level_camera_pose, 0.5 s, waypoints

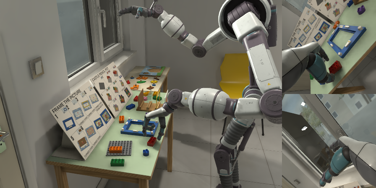R -93 162 1891, -51 21 -83, -86 -19 48, 119, tips 21 -14 152, 30 130 154, 6 130 155. L 36 719 1154, -17 94 -30, 91 3 -42, 38, tips 21 -18 153, 22 -98 155, 9 -54 93. Camera 1510, -1 38 92, 100 3 0
R477541723449521417414481548119t500500500i500500500m500500500 L509680538483594470591503458038t500500500i500500500m500500500

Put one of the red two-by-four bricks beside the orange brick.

L509685539483594470591503458022t500488500i500512500m500499500
